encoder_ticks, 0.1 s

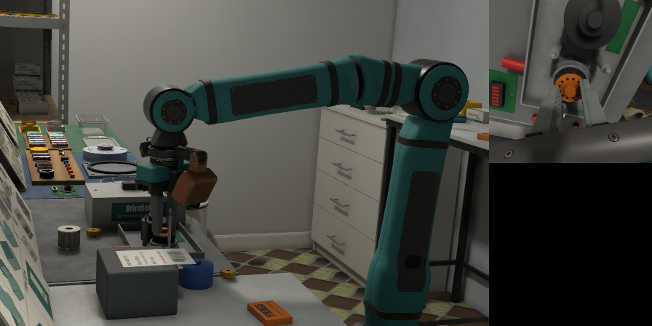R joints -5 -11 110 0 80 -120, 544 46 56, 0 0 -100, -82 -57 0, 25. Base. Camera 708 1407 465, -22 -95 -20, -98 21 6
1987,1928,3304,2048,2959,687,25,0,0,2048

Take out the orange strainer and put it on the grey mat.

1986,1927,3305,2048,2960,688,0,0,0,2048
